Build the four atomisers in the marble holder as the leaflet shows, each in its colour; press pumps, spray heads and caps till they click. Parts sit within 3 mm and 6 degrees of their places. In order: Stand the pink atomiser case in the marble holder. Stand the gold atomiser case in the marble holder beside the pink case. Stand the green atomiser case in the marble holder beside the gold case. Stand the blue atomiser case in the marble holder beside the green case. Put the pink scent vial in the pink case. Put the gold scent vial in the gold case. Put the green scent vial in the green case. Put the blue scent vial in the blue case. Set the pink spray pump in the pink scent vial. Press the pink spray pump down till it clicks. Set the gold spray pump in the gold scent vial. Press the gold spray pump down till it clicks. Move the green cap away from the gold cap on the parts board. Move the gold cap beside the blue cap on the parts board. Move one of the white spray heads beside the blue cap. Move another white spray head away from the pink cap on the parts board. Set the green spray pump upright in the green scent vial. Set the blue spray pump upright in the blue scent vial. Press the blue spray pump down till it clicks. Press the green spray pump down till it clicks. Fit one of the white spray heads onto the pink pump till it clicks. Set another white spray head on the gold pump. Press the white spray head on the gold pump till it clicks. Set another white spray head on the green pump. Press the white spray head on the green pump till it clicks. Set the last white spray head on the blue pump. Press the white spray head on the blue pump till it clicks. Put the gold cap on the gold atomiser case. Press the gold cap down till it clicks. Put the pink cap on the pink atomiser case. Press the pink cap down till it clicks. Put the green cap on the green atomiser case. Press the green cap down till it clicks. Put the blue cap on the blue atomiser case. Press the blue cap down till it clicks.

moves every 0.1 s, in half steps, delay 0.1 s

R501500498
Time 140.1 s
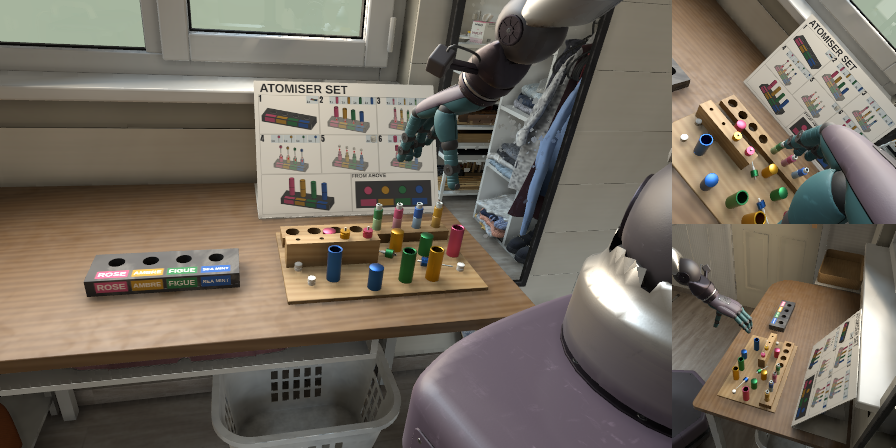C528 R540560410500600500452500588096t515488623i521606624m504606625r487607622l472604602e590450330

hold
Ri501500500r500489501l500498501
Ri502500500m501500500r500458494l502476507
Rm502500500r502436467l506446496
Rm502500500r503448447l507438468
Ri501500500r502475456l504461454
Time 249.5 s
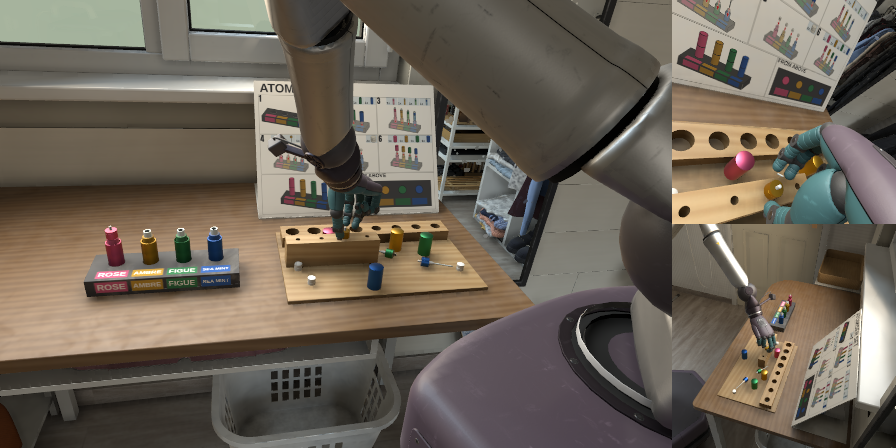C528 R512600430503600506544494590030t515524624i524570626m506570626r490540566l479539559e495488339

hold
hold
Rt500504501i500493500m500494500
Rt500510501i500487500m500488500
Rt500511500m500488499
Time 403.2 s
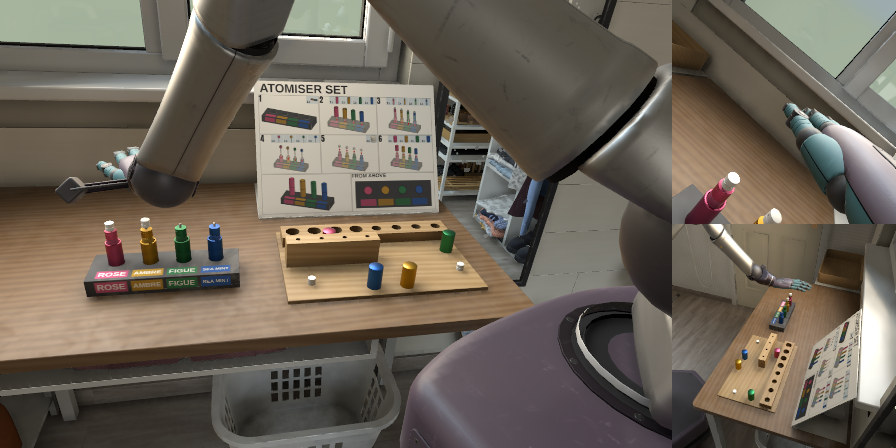C528 R426591417477588541457453577029t555604574i526643597m504653602r483645598l460623585e495490341

R503578499
R503572499
R503556499
R503540499
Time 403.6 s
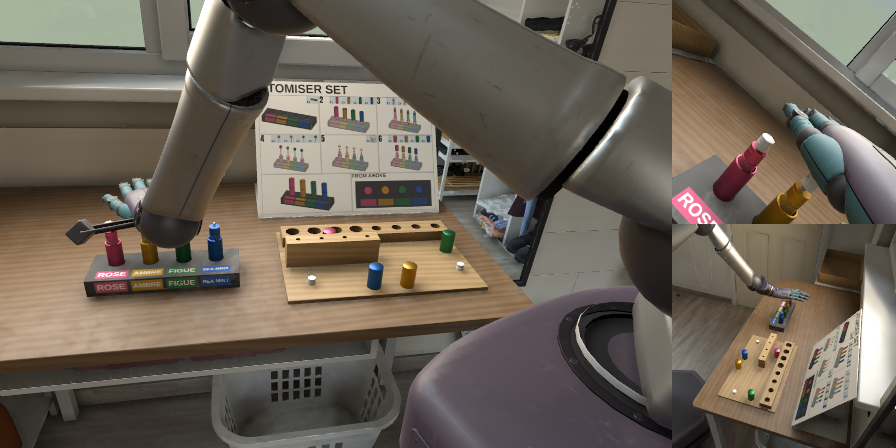C528 R426605417477588541457453577029t555604574i526643597m504653602r483645598l460623585e491500344

R503524499
R503514499
R502508501
R503508499
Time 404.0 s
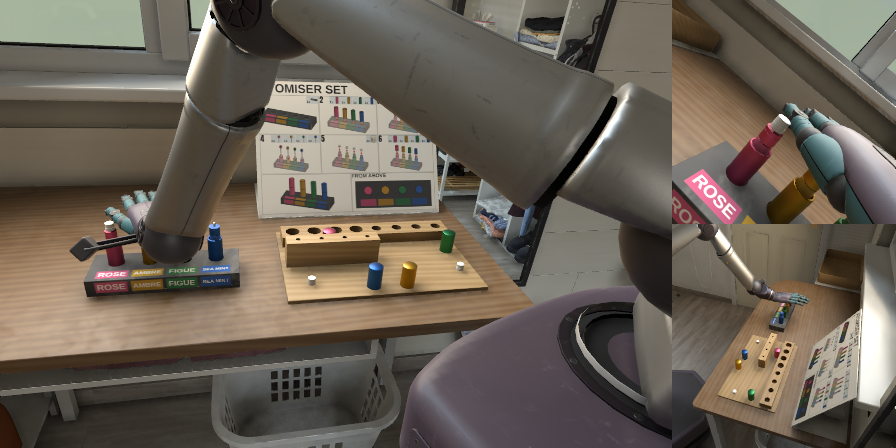C528 R426609417477588541457453577029t555604574i526643597m504653602r483645598l460623585e490503345

R503510499
R503514499
R503520499
R503524497
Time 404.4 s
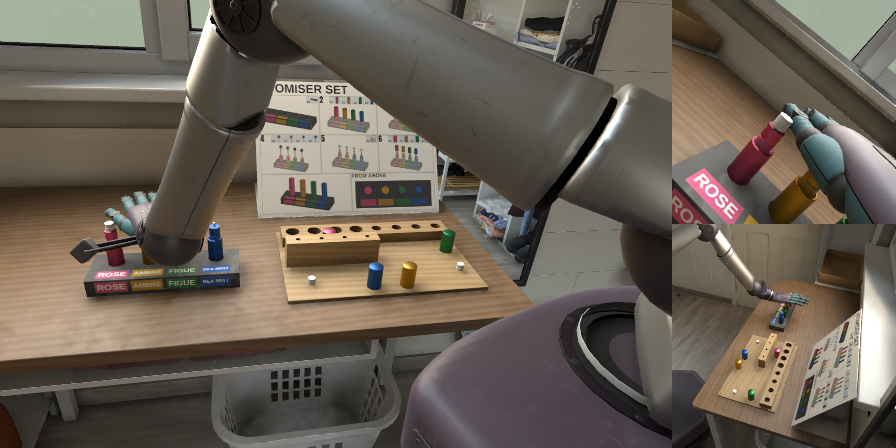C528 R425609417476588541457453577029t555604574i526643597m504653602r483645598l460623585e490504345

R503526497
R505528498
hold
hold
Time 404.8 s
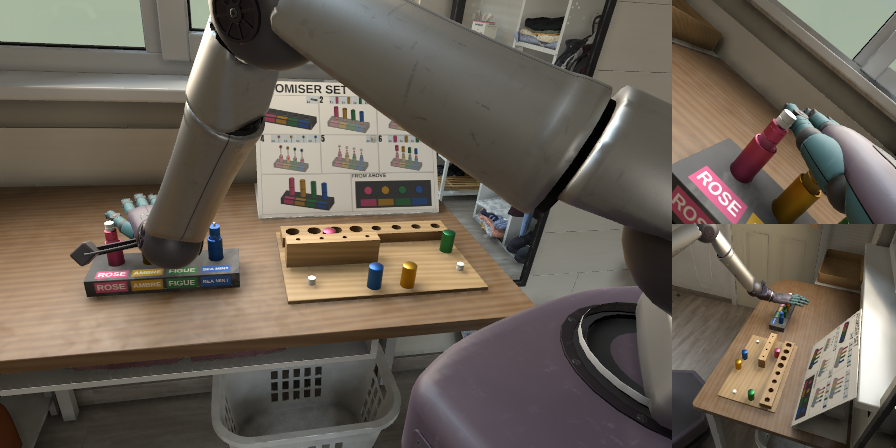C528 R425610417476588541457453577029t555604574i526643597m504653602r483645598l460623585e490505345

hold
R504510495
R504494495
R503472497
R504450500
